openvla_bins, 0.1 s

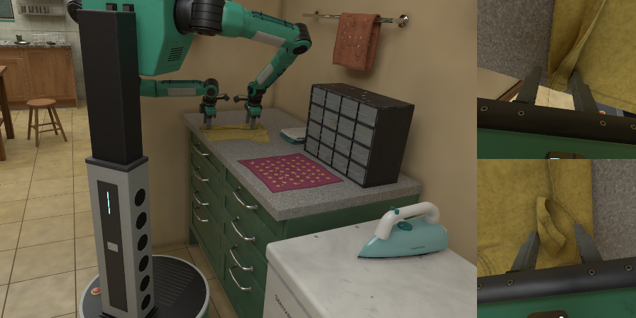R 56 -178 1879, -15 76 63, -31 -64 70, 49. L -160 -174 1846, -16 76 63, 30 64 -70, 42. Base. Camera 1485, 5 -92 -38

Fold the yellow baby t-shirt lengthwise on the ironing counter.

128 127 128 116 129 123 125 127 126 128 116 129 124 107 128 128 128
